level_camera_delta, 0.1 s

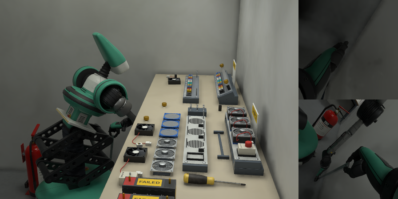R -272 1087 2490, -23 93 30, -92 -31 24, 4, tips 15 33 124, 16 60 125, 7 45 63, -10 43 56, -22 42 51. L -319 1389 2617, 48 29 82, 15 -96 25, 29, tips 55 -104 74, 27 -143 97, 5 -153 102, -17 -145 98, -40 -123 85. Base. Camera 1509, 0 31 95, 100 1 0

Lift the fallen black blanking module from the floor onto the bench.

R508494525502503500496t503524491i505474488m500500500r500499500l500500500 L498500500500503496499t500500500i500500500m500500500r500500500l500500500
